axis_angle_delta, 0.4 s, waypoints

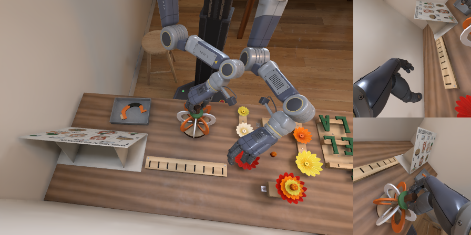R 448 74 181, 0 0 -100, 55 -84 0, 17, tips 14 30 124, 24 61 125, 6 64 124, -10 42 56, -22 42 51. L 613 286 241, 40 5 -92, -58 79 -21, 71, tips 15 -4 124, 24 -90 125, 6 -89 125, -10 -40 66, -21 -39 60. Base. Camera 834 150 908, -39 -18 -90, -35 94 -4

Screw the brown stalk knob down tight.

right rotation: -0.12 0.99 -0.04 0.5; gripper: 0.3; thumb: 0.5 2.1 -0.7; index: -0.2 -1.0 -0.3; middle: 0.0 -0.8 -0.3; ring: 0.0 0.0 0.0; little: 0.1 0.0 0.0
left position: 0.0 -0.1 0.0; gripper: 7.1; thumb: -0.1 0.1 0.0; index: 0.0 0.0 0.0; middle: 0.0 0.0 0.0; ring: 0.0 0.0 0.0; little: 0.0 0.0 0.0
base: 0.0 0.0 0.0
